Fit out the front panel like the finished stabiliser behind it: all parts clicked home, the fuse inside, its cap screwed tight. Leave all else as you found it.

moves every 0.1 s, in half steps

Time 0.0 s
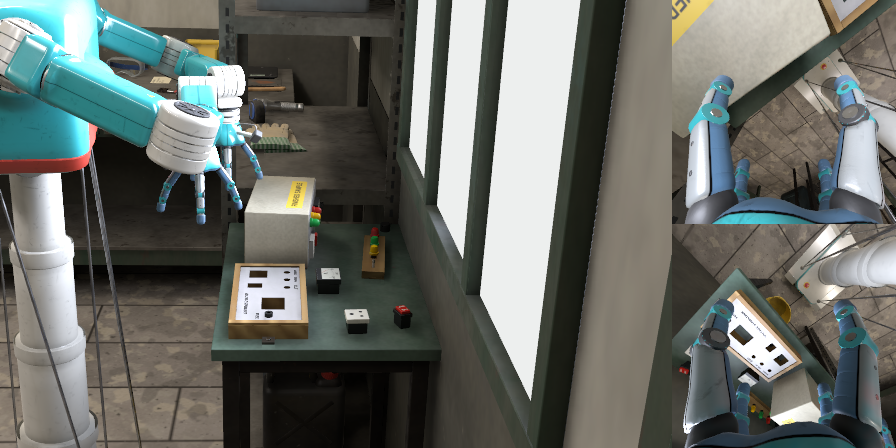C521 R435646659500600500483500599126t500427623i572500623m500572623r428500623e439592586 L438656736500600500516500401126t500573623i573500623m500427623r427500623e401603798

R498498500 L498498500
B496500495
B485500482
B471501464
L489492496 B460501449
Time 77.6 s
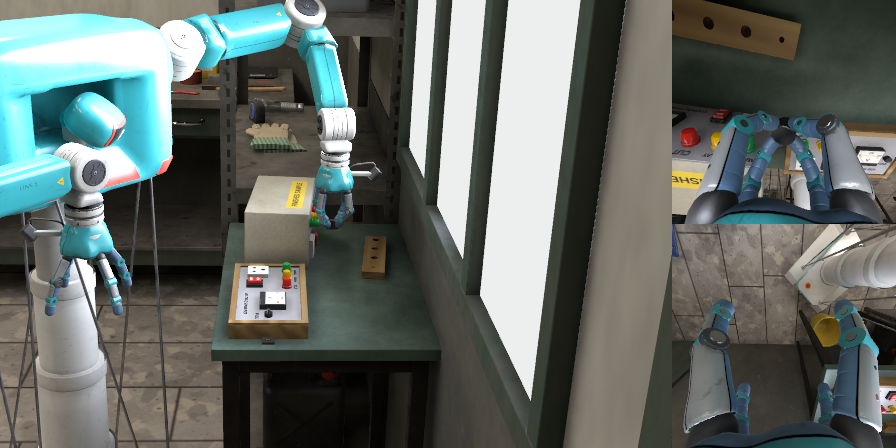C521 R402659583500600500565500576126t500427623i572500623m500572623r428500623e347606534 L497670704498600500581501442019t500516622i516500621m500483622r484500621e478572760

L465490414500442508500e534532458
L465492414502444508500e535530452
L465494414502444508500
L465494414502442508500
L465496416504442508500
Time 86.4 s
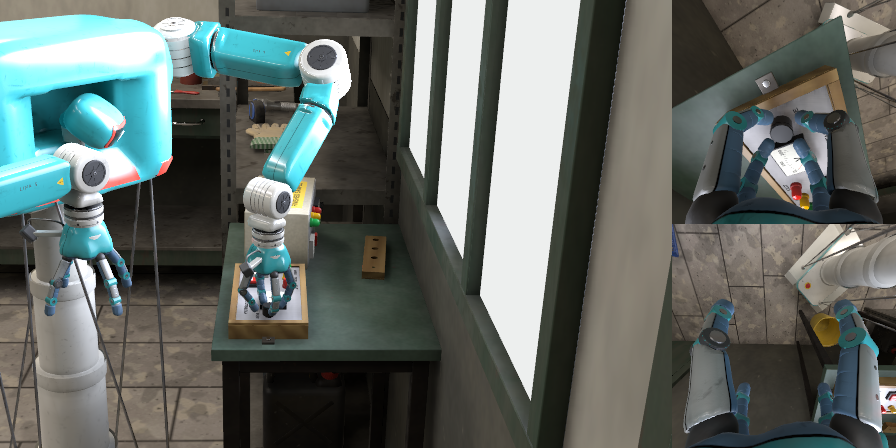C521 R402659583500600500565500576126t500427623i572500623m500572623r428500623e347606534 L468689641499600500412500452036t500525623i525500623m500475623r475500623e492586688

L500498502498390498500e502516514
L498498502500390500500i501500500
L498496500500390500500
L498498502500390500500
L498498502498390500500e502518518
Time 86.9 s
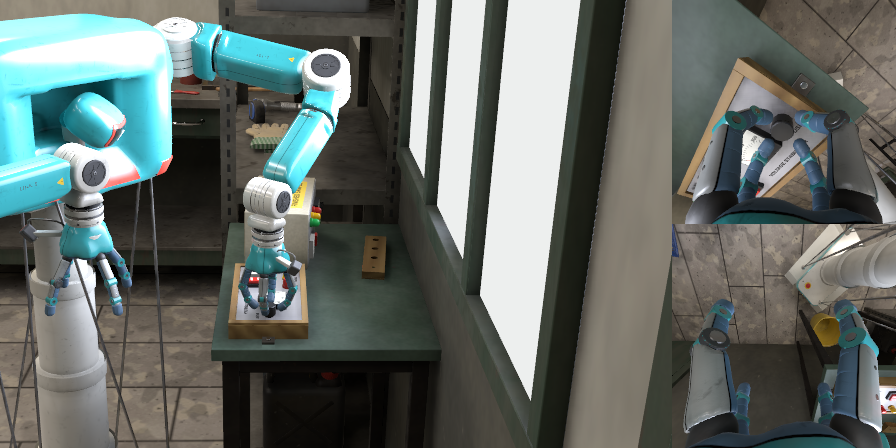C521 R402659583500600500565500576126t500427623i572500623m500572623r428500623e347606534 L468689641500600500497500400036t500525623i525500623m500475623r475500623e493592693

L500498502498390498500
L498498500500392500500
L498498500500390500500
L498498502500390500500e498518512
L498498502500390500500
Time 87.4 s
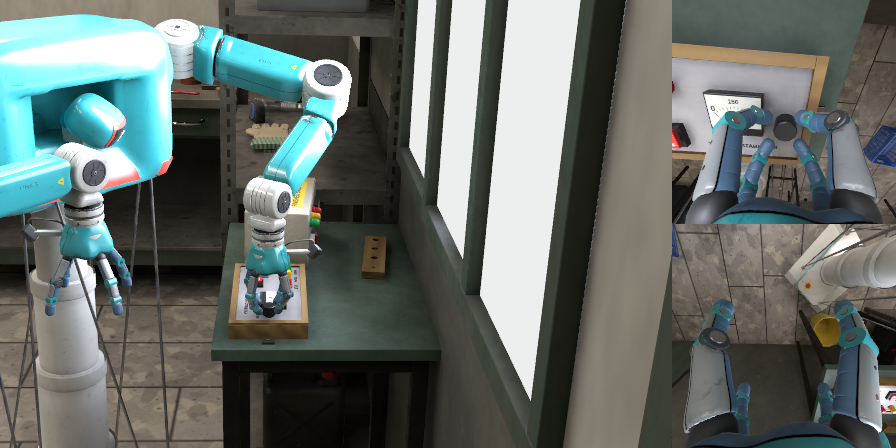C521 R402659583500600500565500576126t500427623i572500623m500572623r428500623e347606534 L468689641500600500585500447036t500525623i525500623m500475623r475500623e493597697

L498498500500390498500
L498498500500390498500
L498496502498390500500e496522514
L500496502498392500500
L498498502500396500500
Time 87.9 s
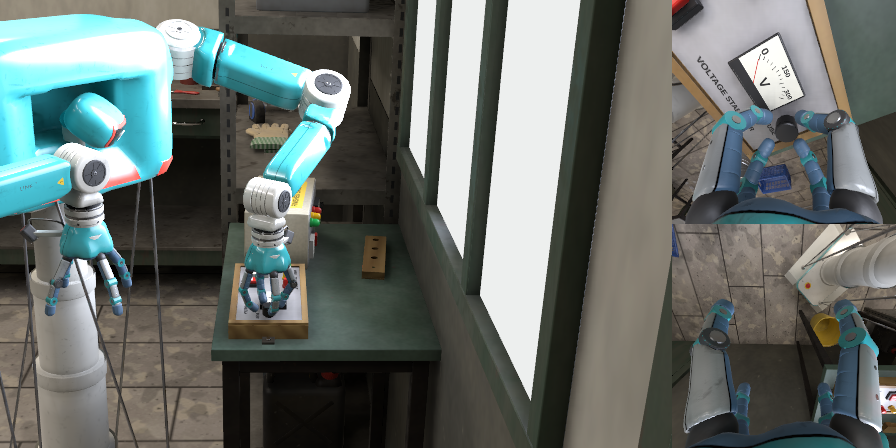C521 R402659583500600500565500576126t500427623i572500623m500572623r428500623e347606534 L468689641500600500588500547036t500525623i525500623m500475623r475500623e492603702

L498498502500408500500t500496500i496500500m500505500r504500500e494522508
L500500500500446500500
L500502500i496500500r504500500
Lt500496500i496500500m500505500r505500500
Li496500500m500504500
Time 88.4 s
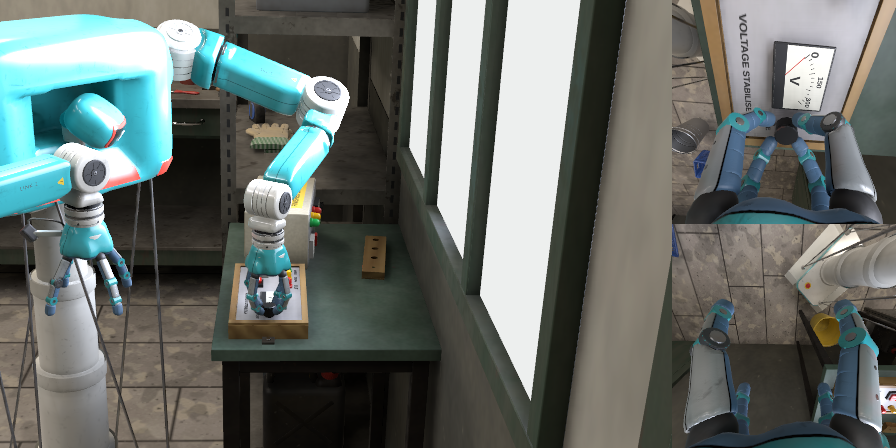C521 R402659583500600500565500576126t500427623i572500623m500572623r428500623e347606534 L468689641500600500561500580027t500521623i521500623m500480623r479500623e491607703

Lt500496500i496500500r499500500
Lt500496498i492500497m500508496r509500496
Lt500489494i483500491m500518490r520500490
Lt500484490i477500485m500525484r528500484
Lt500484491i479500487
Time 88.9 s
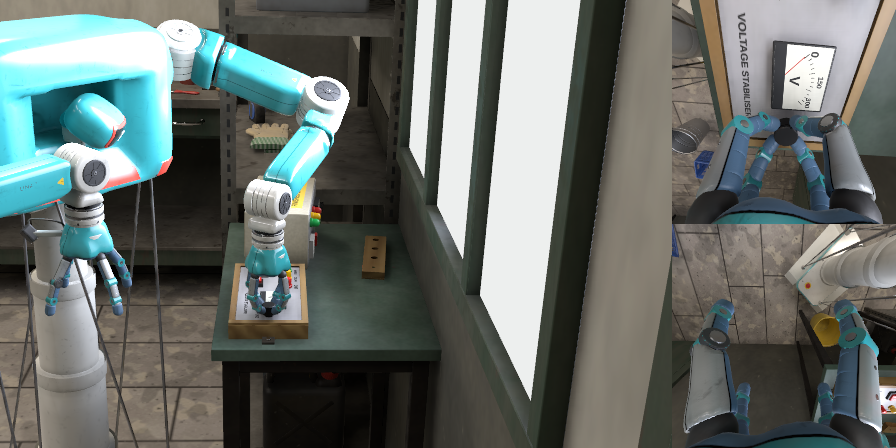C521 R402659583500600500565500576126t500427623i572500623m500572623r428500623e347606534 L468690641500600500561500579019t500517622i515500621m500485622r482500622e491607703

Li481500488m500522486r525500485
Li480500488m500522486
hold
L498494502t500484491
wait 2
L498496502500504500500
L498496502500530500500
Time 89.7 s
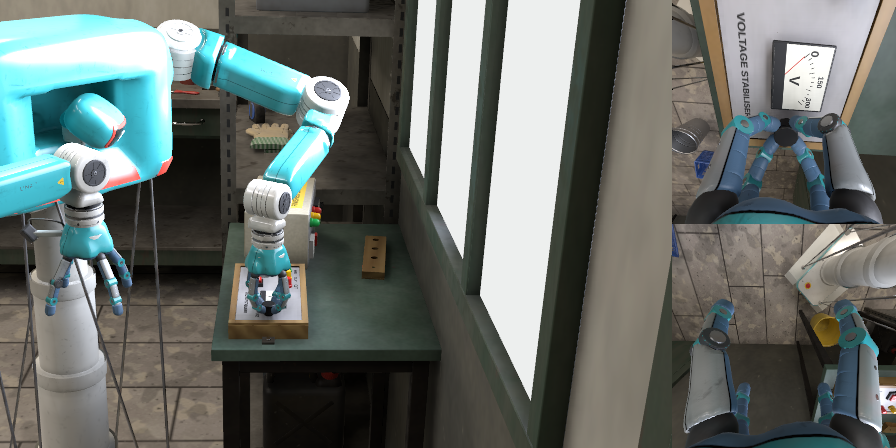C521 R402659583500600500565500576126t500427623i572500623m500572623r428500623e347606534 L468689641500600500562500579018t500517621i515500621m500485621r482500622e491607703

L498496504500562500500
L498498504500590500500e506476488
L498498502500606500500
L498498502502612500500t500482489i477501485m500525483r528500482
L500496502502614500500t500483490i479501486m500524485r527501483
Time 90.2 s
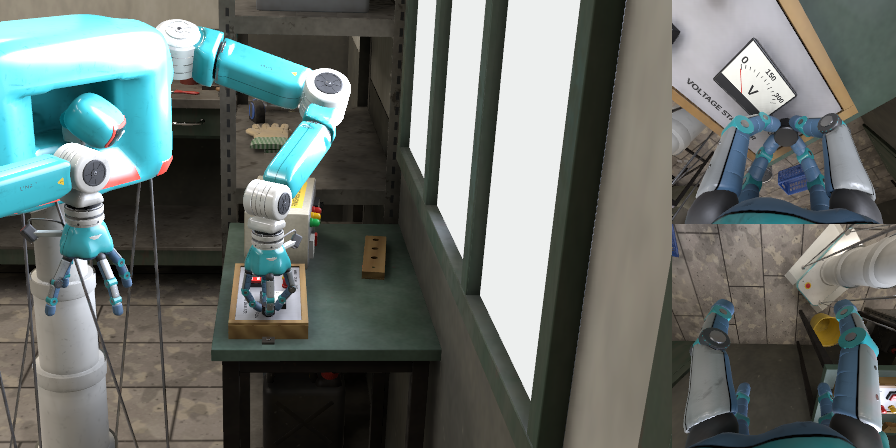C521 R402659583500600500565500576126t500427623i572500623m500572623r428500623e347606534 L468690641500600500600500507018t500517621i514500621m500485621r482500622e492601700

L500496502500616500500t500484491i480501488m500522487r525501485e504472482
L498496502500616500500i480501488r525501485
L498496502502614500500r525501485
L498496500502614500500t500483490i478501486m500524485r527501483
L498496500500614500500t500480488i475501483m500527482r530501480e500476478
